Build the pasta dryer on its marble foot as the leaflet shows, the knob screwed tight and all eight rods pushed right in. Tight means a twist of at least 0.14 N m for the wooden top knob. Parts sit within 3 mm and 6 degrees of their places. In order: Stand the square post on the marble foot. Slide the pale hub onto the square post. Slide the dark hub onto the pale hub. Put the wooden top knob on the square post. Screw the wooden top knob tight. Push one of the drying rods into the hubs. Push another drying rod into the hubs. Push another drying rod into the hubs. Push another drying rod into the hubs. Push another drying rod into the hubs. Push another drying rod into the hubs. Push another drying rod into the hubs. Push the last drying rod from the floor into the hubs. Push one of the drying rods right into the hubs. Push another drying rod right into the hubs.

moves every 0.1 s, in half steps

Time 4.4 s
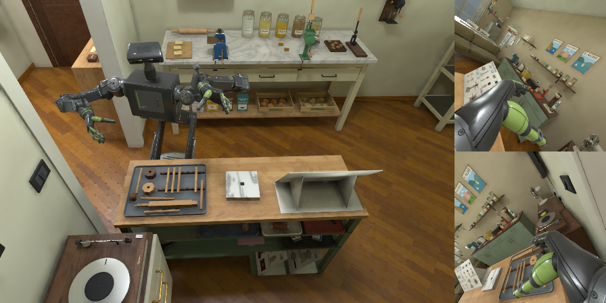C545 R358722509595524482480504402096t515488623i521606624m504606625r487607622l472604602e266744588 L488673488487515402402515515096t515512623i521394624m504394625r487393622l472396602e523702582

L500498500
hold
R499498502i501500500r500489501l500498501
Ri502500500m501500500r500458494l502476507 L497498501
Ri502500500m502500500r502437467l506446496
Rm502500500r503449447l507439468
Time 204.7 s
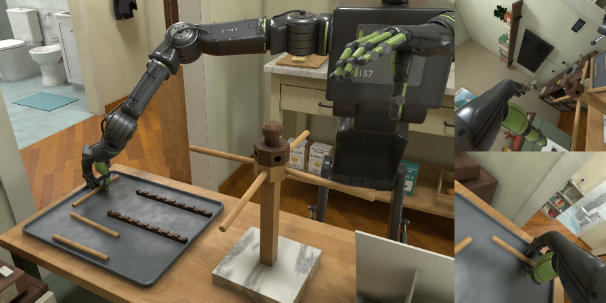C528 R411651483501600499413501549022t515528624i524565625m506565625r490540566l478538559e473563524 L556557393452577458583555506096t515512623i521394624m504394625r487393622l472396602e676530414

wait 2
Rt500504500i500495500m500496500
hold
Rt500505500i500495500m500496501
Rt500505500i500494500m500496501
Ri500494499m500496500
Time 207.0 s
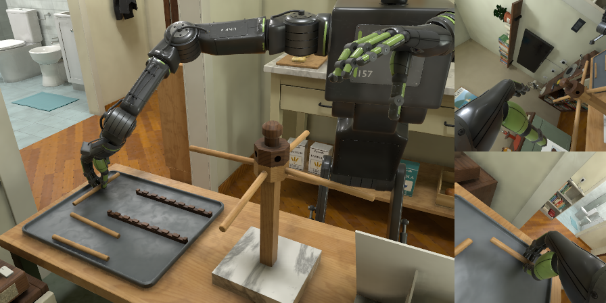C528 R411648483501600499413501549007t515534625i524557626m506557625r490541560l478540555e473562526 L556557393452577458583555506096t515512623i521394624m504394625r487393622l472396602e677530414

R508478497500498500500
R517484489500494500500
R535490478500486500500
R548494467500480500500
R556496462500478500500
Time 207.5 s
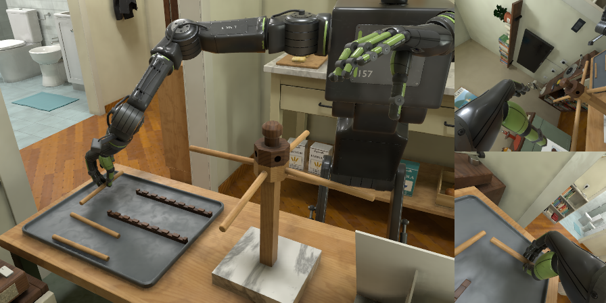C528 R417645478501600500408501540007t515534625i524557626m506557625r490541560l478540555e473561529 L556557393452577458583555506096t515512623i521394624m504394625r487393622l472396602e677530414

R560496460500476500500
R560496460500476500500
R560498460500476500500
R560498460500476500500
R560498460500476500500
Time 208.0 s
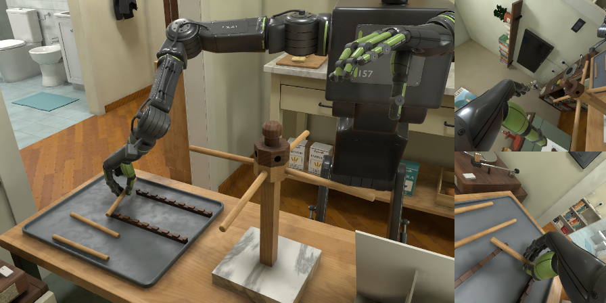C528 R433645467500600500402500518007t515534625i524557626m506557625r490541560l478540555e473561529 L556557393452577458583555506096t515512623i521394624m504394625r487393622l472396602e677530414

R558498460500478500500
R552500465500480500500
R536504476500484500500e497498484
R521506487e499498488
R510504495498496500500e497496492
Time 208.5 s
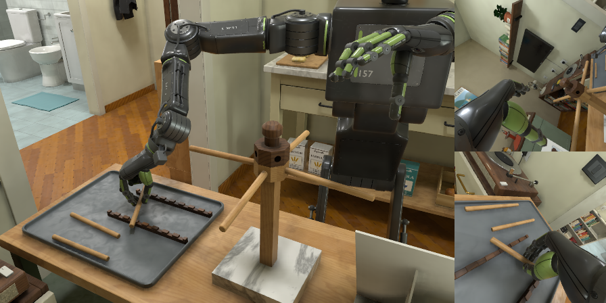C528 R444646458500600501400500502007t515534625i524557626m506557625r490541560l478540555e473561525 L556557393452577458583555506096t515512623i521394624m504394625r487393622l472396602e677530414

R504504502e500498494
R502500502e500500496
Re500502496
hold
Rt500507498i500497499m500497499r500501499
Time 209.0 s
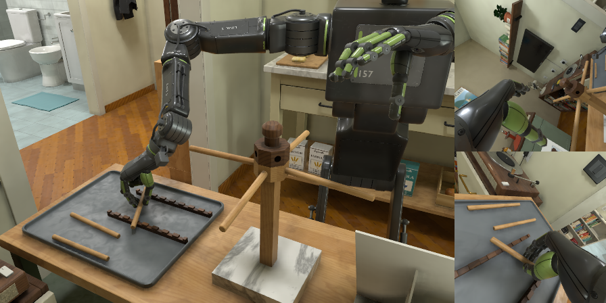C528 R444647458500600500400500501007t515534625i524557626m506557625r490541560l478540555e473561525 L556557393452577458583555506096t515512623i521394624m504394625r487393622l472396602e676530414

Rt500506499i500498500m500498500r500500499
Rt500502500i500499500m500499500r500499500
Rt500499500i499501500m500501500r500500501
Rt500497499i499503499m500503499
Rt500495499i500505499m500505499
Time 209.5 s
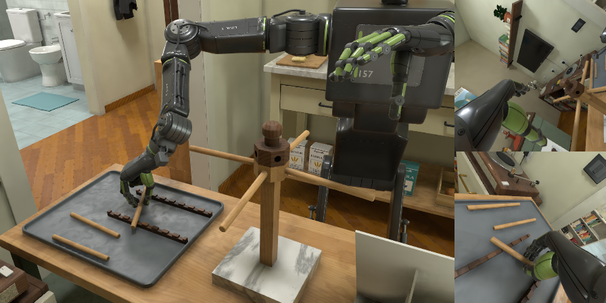C528 R444647458500600500400500501012t515532625i524559625m506559625r490541561l478540554e473561525 L556557393452577458583555506096t515512623i521394624m504394625r487393622l472396602e676530414

Rt500496500i500504500m500504500
R502496500500500500500t500498500i500504500r500499501l500500501
Ri500502500m500501500r500500502l500500502
Rt501501500i500501500r500500502l500500503
Rr500500502l500500502
R502498504t500501500r500500502l500500502
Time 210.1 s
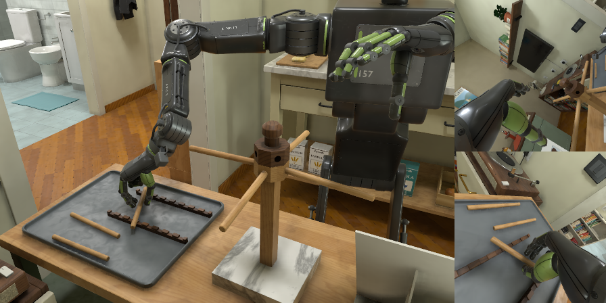C528 R444647458500600500400500501018t515530624i524563625m506562625r490541563l478540557e473561525 L556557393452577458583555506096t515512623i521394624m504394625r487393622l472396602e677530414

R503498514t500501500r500500502
R502498526500502500500r500500502
R502498532
R502498530r500499501l501499501
R501496518
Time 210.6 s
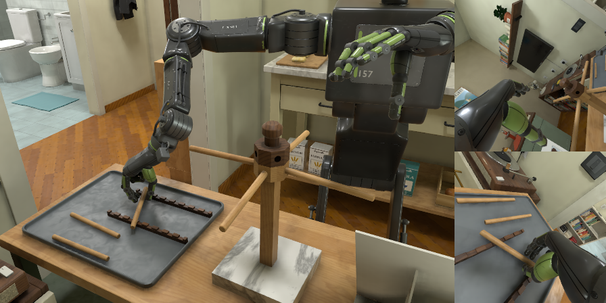C528 R444647465500600500400500502017t515531624i524563625m506562625r490540566l478540559e474560530 L556557393452577458583555506096t515512623i521394624m504394625r487393622l472396602e677530414

R502496506
hold
hold
Rt500505500i500495500m500496500
hold
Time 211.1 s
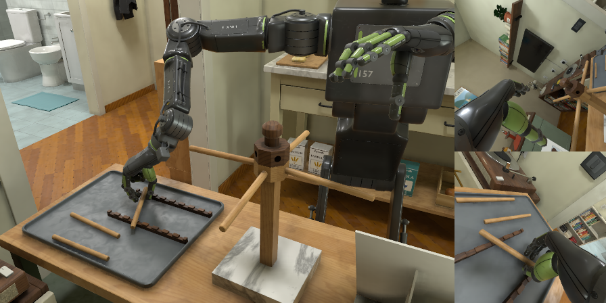C528 R444647465500600500400500502016t515532624i524562626m506562625r490540566l479539559e474560531 L556557393452577458583555506096t515512623i521394624m504394625r487393622l472396602e677530414

Rt500505500i500495500m500496500
Ri500494500m500495500
Rt500502499i500499499m500499499
Rt500506498i499498499m500499499r500500498l500500499
Rr500500497l500500497
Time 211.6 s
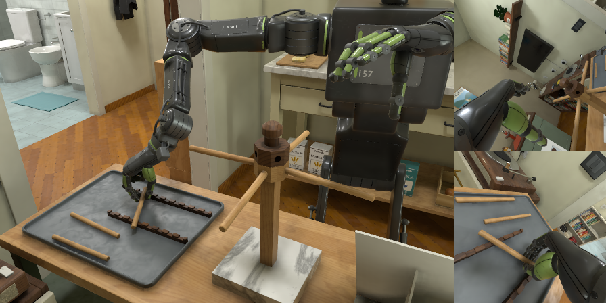C528 R444647465500600500400500502009t515535624i524558625m506559625r490540565l479539559e474560531 L556557393452577458583555506096t515512623i521394624m504394625r487393622l472396602e676530414

Rt501507498i499497499m500498499
Rm500497499r500500497l501500497
hold
hold
R502494502t501508498i500496499m500496499r500501498l500501499
R502490502r500501498l500501498
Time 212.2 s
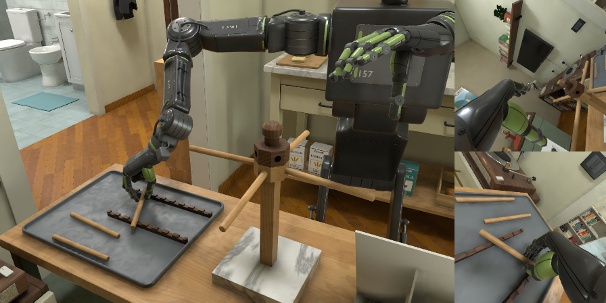C528 R444647465500600500400500502008t515535624i524558625m506559625r490540561l479539555e474560531 L556557393452577458583555506096t515512623i521394624m504394625r487393622l472396602e677530414

R502480500i499495499r500501497
R502470500l500501498
R502456498
R504442496502500498500r499501498l500501499
R505426490502498494500
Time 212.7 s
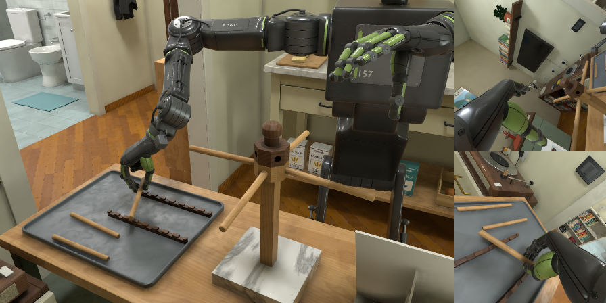C528 R445637464501600501400501502008t515535624i524558626m506558625r490541558l479541552e474559535 L556557393452577458583555506096t515512623i521394624m504394625r487393622l472396602e677530414

R505414480501496490500
R506404474501496486500
R508400469503496484500
R508398467503496484500
R508398465503496484500
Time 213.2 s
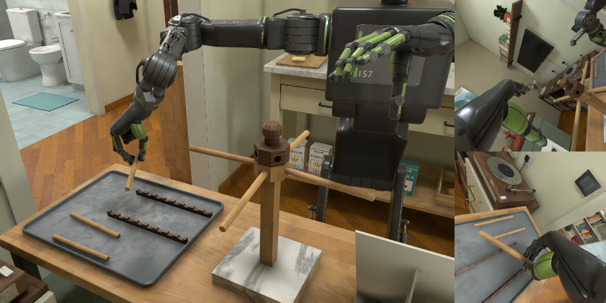C528 R446612457514599502401514498008t515535624i524558626m506558625r490542557l478541552e474557533 L556557393452577458583555506096t515512623i521394624m504394625r487393622l472396602e677530414

R510398465503494484500
R510400467501494484500
R508400467501496484500e499468448
R510402465503496484500
R517416457503494484500
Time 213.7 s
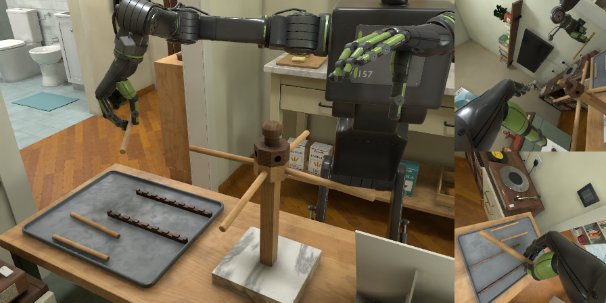C528 R449585447530595505405530493008t515535624i524558626m506558625r490542557l478541552e473550520 L556557393452577458583555506096t515512623i521394624m504394625r487393622l472396602e677530414

R527438446503494482500
R538462431503494480500
R545482419503494478500
R551494415503492478500
R554498412503492478500
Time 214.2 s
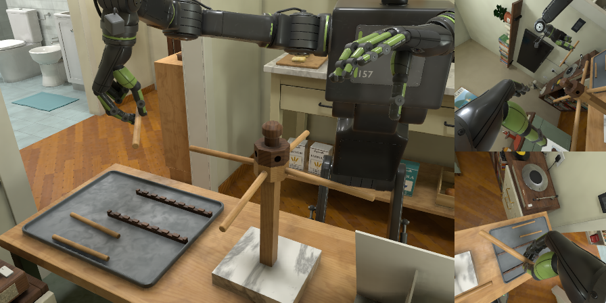C528 R459575427548587510414549488008t515535624i524558626m506558625r490542557l478541552e477543496 L556557393452577458583555506096t515512623i521394624m504394625r487393622l472396602e677530414

R554500412503494478500
R557502414503494478500
R565502424501494482500e554492412
R574504433499496486500r500501499l500500499e549494429
R582506443499498492500
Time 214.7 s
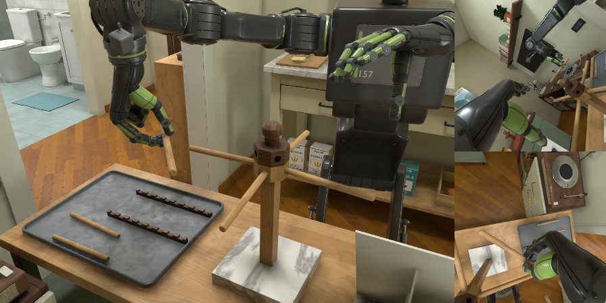C528 R476576404563576515426565484008t515535624i524558626m506558625r490542557l478541552e490541472 L556557393452577458583555506096t515512623i521394624m504394625r487393622l472396602e677530414

R591510450500500496500
R593510454500500496500
R593510454
R595512452500498496500
R595510454
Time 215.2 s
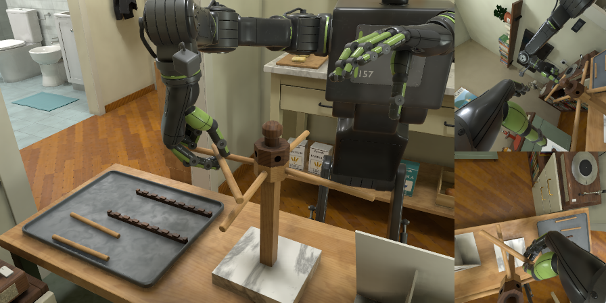C528 R501579390566573516428568484008t515535624i524558626m506558625r490543556l478541551e499543460 L556557393452577458583555506096t515512623i521394624m504394625r487393622l472396602e676530414

R595510454500500496500e557500454
R593510456500500496500
R582506465
R569508478500498498500
R544504499
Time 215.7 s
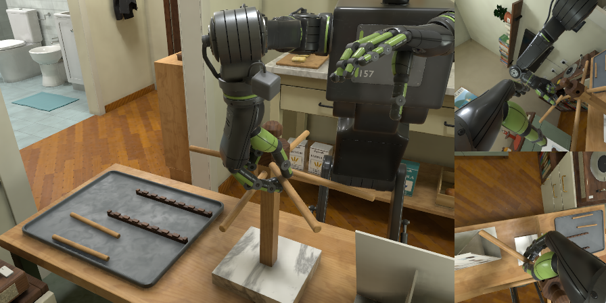C528 R524582378568571517431570483008t515535624i524558626m506558625r490543556l478541551e513544450 L556557393452577458583555506096t515512623i521394624m504394625r487393622l472396602e676530414

R521502517498500498500
R504500524
R497498522
R497498514
R500498506
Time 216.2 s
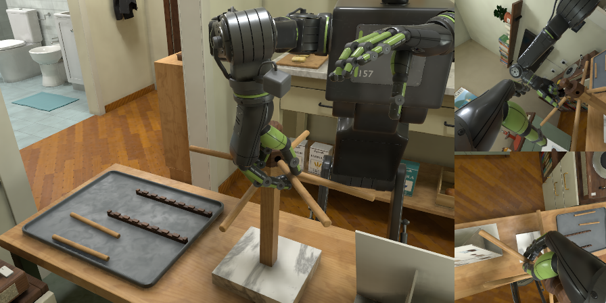C528 R526583382568571517431570483008t515535624i524558626m506558625r490543556l478541551e506545454 L556557393452577458583555506096t515512623i521394624m504394625r487393622l472396602e676530414

hold
hold
hold
hold
hold
R500498506
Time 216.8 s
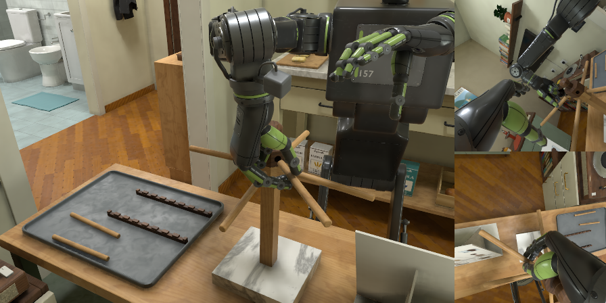C528 R526583382568571517431570483008t515535624i524558626m506558625r490543556l478541551e506545454 L556557393452577458583555506096t515512623i521394624m504394625r487393622l472396602e676530414

hold
R500498504
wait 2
R500498504
R501498508
R499496512500502500500
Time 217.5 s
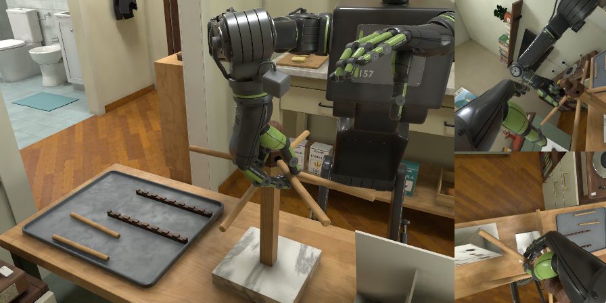C528 R526583383568571517431570483008t515535624i524558626m506558625r490543556l478541551e505545455 L556557393452577458583555506096t515512623i521394624m504394625r487393622l472396602e676530414

R497496514
R499496512
R499498508
R501498508
R501498508
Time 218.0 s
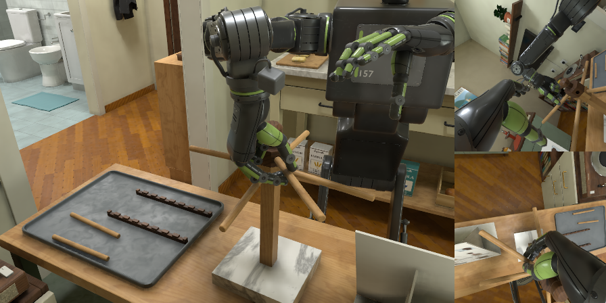C528 R525583385569571516431570483008t515535624i524558626m506558625r490543556l478541551e503546457 L556557393452577458583555506096t515512623i521394624m504394625r487393622l472396602e676530414

R501498508
R501498508
hold
R500498506
R500498506
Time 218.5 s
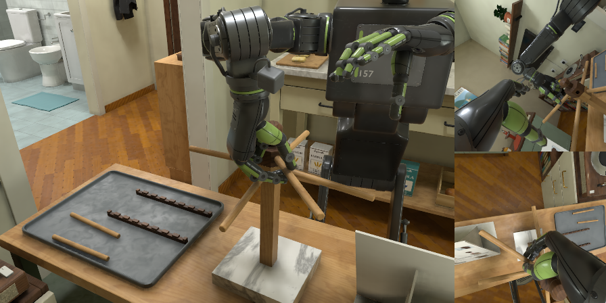C528 R525583386569571516431570483008t515535624i524558626m506558625r490543556l478541551e501546458 L556557393452577458583555506096t515512623i521394624m504394625r487393622l472396602e676530414

R500496506
R500496506
hold
R502498506
R502498506
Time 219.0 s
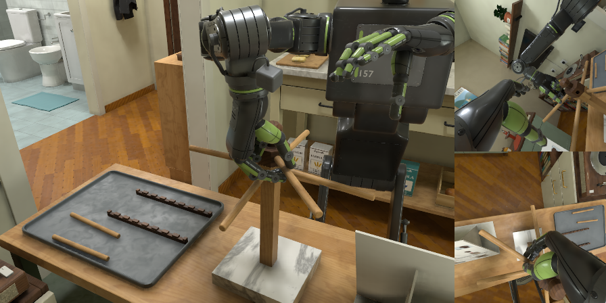C528 R524583387569571516431570483008t515535624i524558626m506558625r490543556l478541551e501546458 L556557393452577458583555506096t515512623i521394624m504394625r487393622l472396602e676530414

R500498506
hold
R500498506
R500498506
R501498508
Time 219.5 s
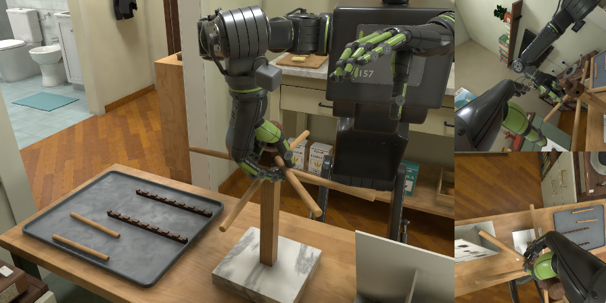C528 R524583388569571516431570483008t515535624i524558626m506558625r490543556l478541551e500546459 L556557393452577458583555506096t515512623i521394624m504394625r487393622l472396602e676530414

R501498510e496494506
R499498510
R499496510
R501496510
R501496510498500498500
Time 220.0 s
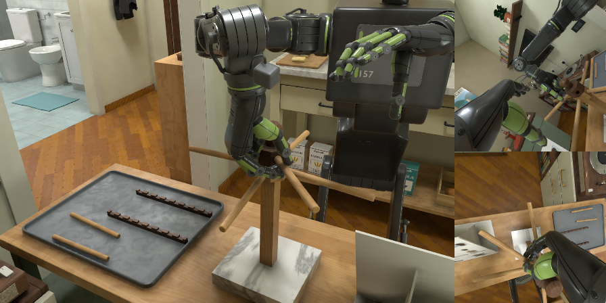C528 R524582390569571516431570483008t515535624i524558626m506558625r490543556l478541551e498545461 L556557393452577458583555506096t515512623i521394624m504394625r487393622l472396602e676530414

R499496510
R499498510498500500500
R499498510
R501498508
R501498508
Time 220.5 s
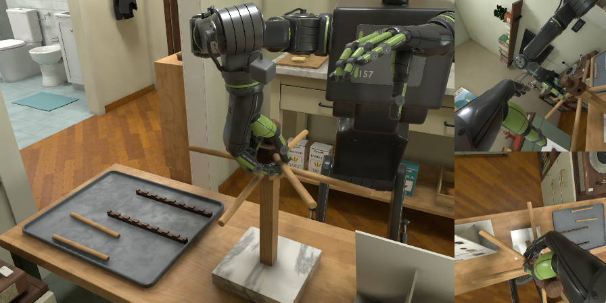C528 R523582391569571515431570482008t515535624i524558626m506558625r490543556l478541551e495546463 L556557393452577458583555506096t515512623i521394624m504394625r487393622l472396602e676530414

R501498508
R501498508
hold
R502498502
hold
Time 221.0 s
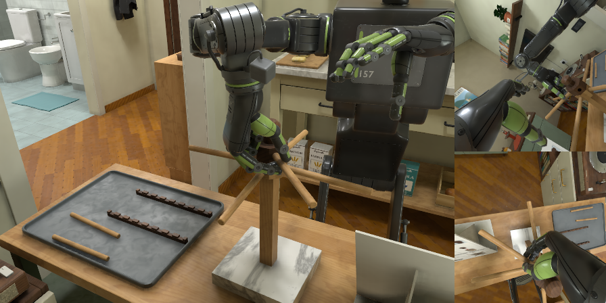C528 R523582392569571515431571482008t516535625i524558626m506558625r490543556l478541551e495546464 L556557393452577458583555506096t515512623i521394624m504394625r487393622l472396602e676530414

hold
hold
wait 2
Rt500505499i500498499m500498499
Rt500501500i500499500m500499500
Rt500498500i500502500m500502500
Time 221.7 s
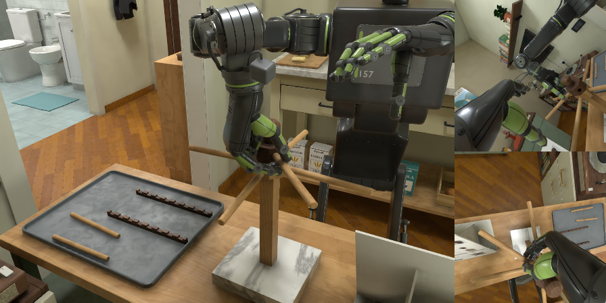C528 R523582392569571515431571482009t516534625i524558626m507558626r490543556l478541551e495546464 L556557393452577458583555506096t515512623i521394624m504394625r487393622l472396602e676530414

Rt500496500i500504500m500504500
Rt500493500i500508500m500507500r500499501l500499501
Rt499495500r500499504l500499504
Ri500504500l500499503
Rr500499507l501499506
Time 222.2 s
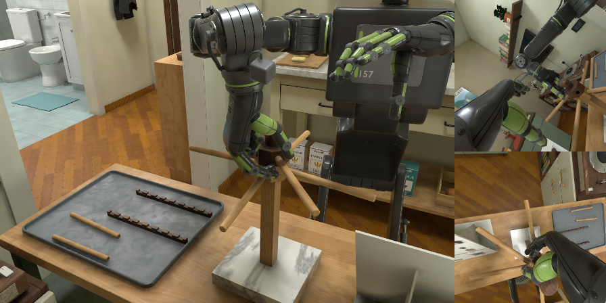C528 R523582392569571515431571482023t515528625i524566626m507566626r490541560l478540554e495546464 L556557393452577458583555506096t515512623i521394624m504394625r487393622l472396602e676530414

Ri500499500
Rr500499505l501499504
R502498500r500500502
R502496498
R500494498
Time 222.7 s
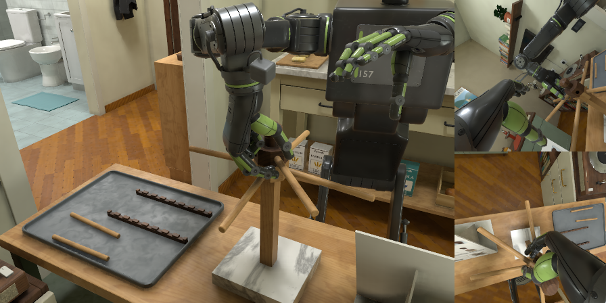C528 R523582391569571515431571482023t515528625i524565626m507566626r490540566l479539559e495546463 L556557393452577458583555506096t515512623i521394624m504394625r487393622l472396602e676530414

R496490496
R488484497
R476478500
R460482505496496504500
R447496515495492508500
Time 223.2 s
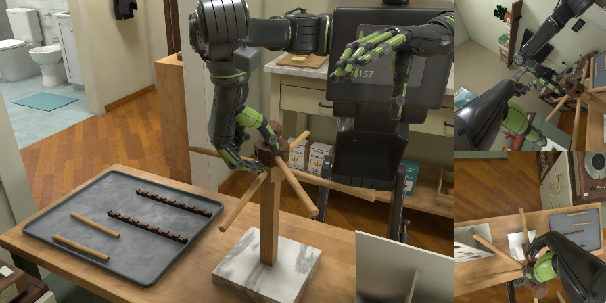C528 R516579391567573515430569480023t515528625i524565626m507566626r490540566l479539559e496544463 L556557393452577458583555506096t515512623i521394624m504394625r487393622l472396602e676530414

R434516526493488510500
R424534537491484513500
R421544543489484515500
R421548545489482517500e456518559
R421546545489482517500
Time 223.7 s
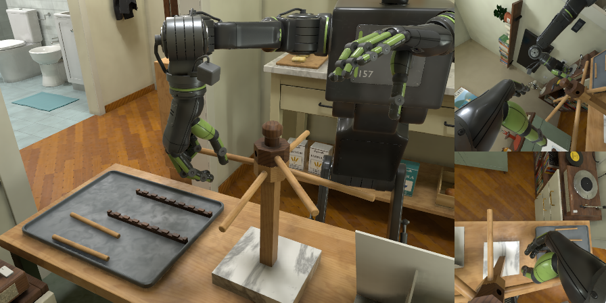C528 R493590402554582518426556463023t515528625i524565626m507566626r490540566l479539559e485548477 L556557393452577458583555506096t515512623i521394624m504394625r487393622l472396602e676530414

R421544543489482515500
R421546545489482515500
R421548545489482517500
R421548545489482517500
R423546543487482517500
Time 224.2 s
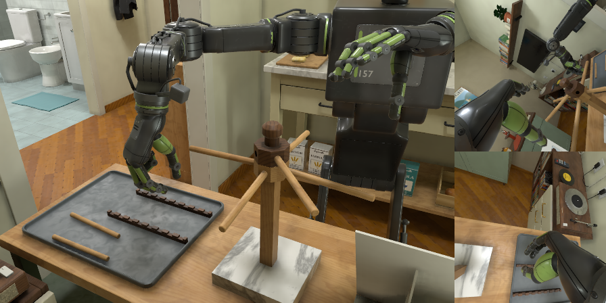C528 R470604414538591516427540445023t515528625i524565626m507566626r490540566l479539559e476555495 L556557393452577458583555506096t515512623i521394624m504394625r487393622l472396602e676530414

R423546545487482517500e486516559
R423546545489482517500e488512557
R421546545489482515500e491514553
R421548545489482515500e493512549
R421548545487482517500
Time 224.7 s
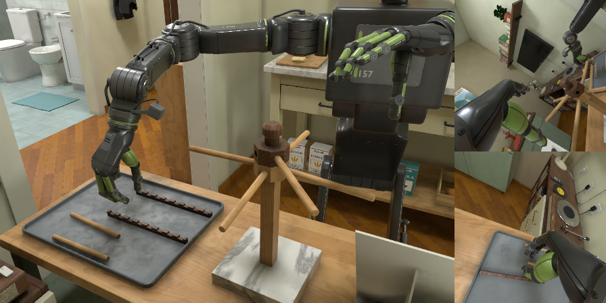C528 R447619426520597511433522429023t515528625i524565626m507566626r490540566l479539559e473559511 L556557393452577458583555506096t515512623i521394624m504394625r487393622l472396602e677530414

R423548545487482517500
R423548547489482517500
R423548545489482517500
R430548541489484515500
R442550534491488511500
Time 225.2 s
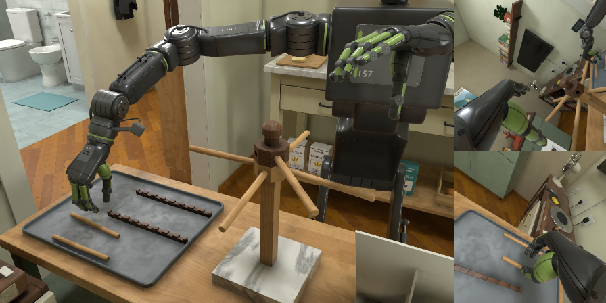C528 R425633438505600503443505418023t515528625i524565626m507566626r490540566l479539559e473563519 L556557393452577458583555506096t515512623i521394624m504394625r487393622l472396602e677530414

R462548525493490509500
R483538513
R494522506
R500508502
R504500502500500502500
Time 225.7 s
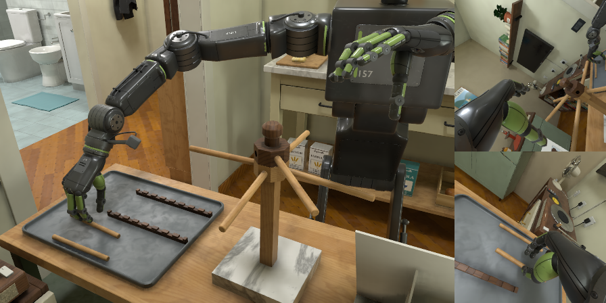C528 R420641440501600501446502416023t515528625i524565626m507566626r490540566l479539559e473566518 L556557393452577458583555506096t515512623i521394624m504394625r487393622l472396602e677530414

hold
hold
hold
hold
R506494498
hold
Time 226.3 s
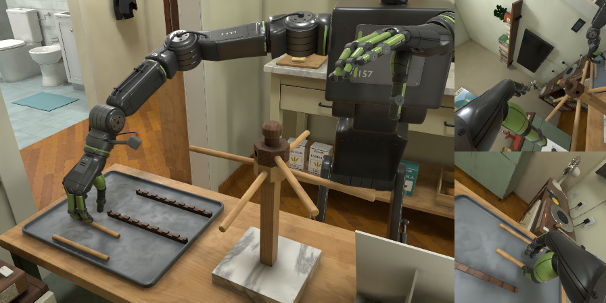C528 R421641440501600501446502416023t515528625i524565626m507566626r490540566l479539559e473566518 L556557393452577458583555506096t515512623i521394624m504394625r487393622l472396602e677530414

hold
hold
R504506500
R506518498
R508526497
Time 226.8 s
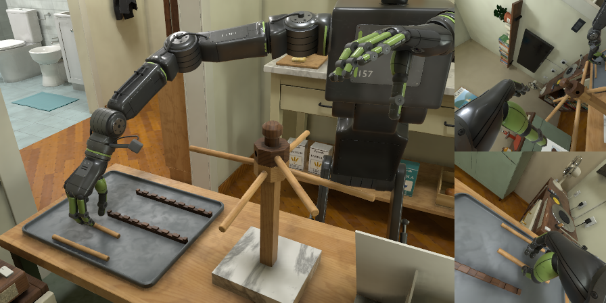C528 R421644439501600501446502416023t515528625i524565626m507566626r490540566l479539559e473567517 L556557393452577458583555506096t515512623i521394624m504394625r487393622l472396602e677530414

R506530502
R504526502
R504520502
R502512502
R502506502
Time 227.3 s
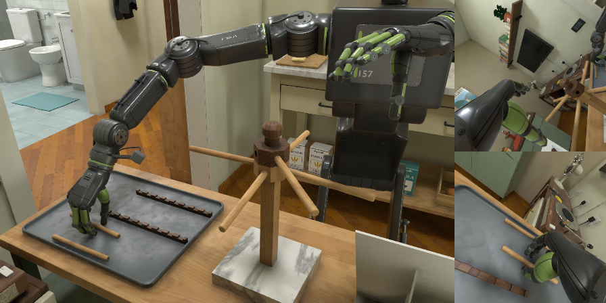C528 R421650439501600501446501416022t515528625i524564626m507566626r490540566l479539559e474570515 L556557393452577458583555506096t515512623i521394624m504394625r487393622l472396602e677530414

Ri500501500
hold
hold
R502504504i500502500
R504506504
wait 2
Rt500506500i500497500m500495500
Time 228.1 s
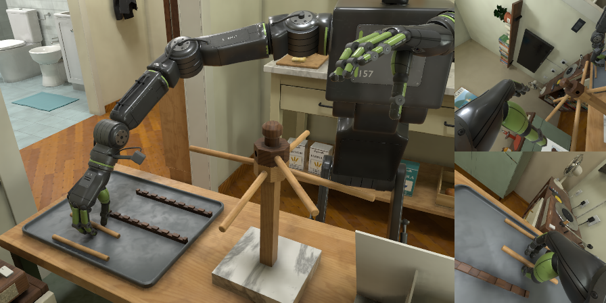C528 R422650439501600500446501416022t515528625i524565625m507566625r490540566l479539559e474570515 L556557393452577458583555506096t515512623i521394624m504394625r487393622l472396602e676530414

Ri500496500
Rt500507499m500495500
Rt500508499i500495500m500495500
Ri500496500m500495500
Rt500507499i500496500m500495500
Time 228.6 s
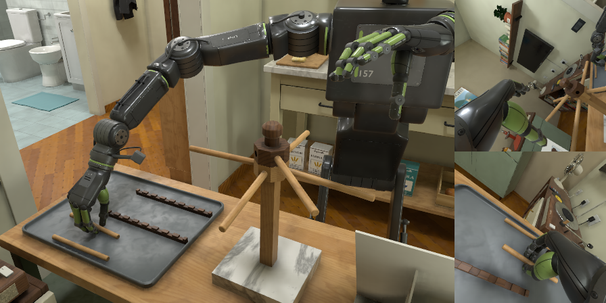C528 R421650439501600501446501416010t515534625i524559625m507558625r490540566l479539559e474570515 L556557393452577458583555506096t515512623i521394624m504394625r487393622l472396602e676530414

R504506504500500500500t500501500i500495500m499500500
R504506504i500495500
Rt500505499i500499500m500498499
Rt500509498i499499499m500496499r500500498l500500498
Rt500508498r500500497
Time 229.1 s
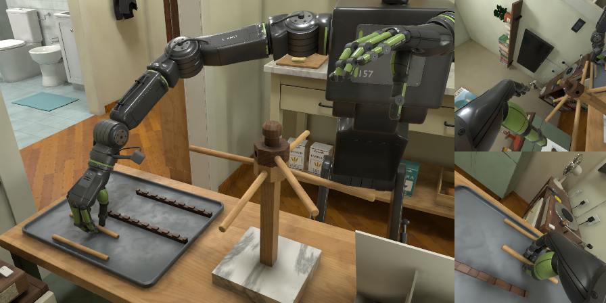C528 R421650439501600500446501416008t515533625i524557626m506557625r490541565l479539559e474570515 L556557393452577458583555506096t515512623i521394624m504394625r487393622l472396602e676530414

Rt501508498i499498499l501500497
Rm500496499r500500497
hold
Ri500497499r500501498l500501498
hold
hold
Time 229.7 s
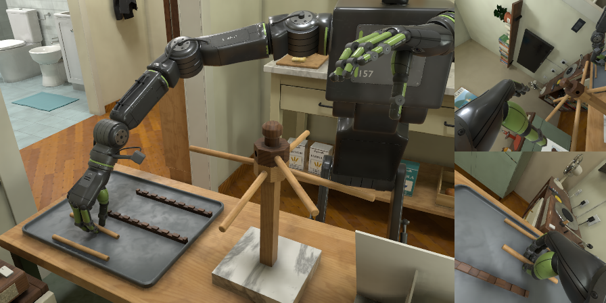C528 R421650439501600500446501416008t515534625i524557625m506556626r490541561l479540555e474570515 L556557393452577458583555506096t515512623i521394624m504394625r487393622l472396602e676530414

R504502502
R504498502
R504490504
R504482504
R502476502
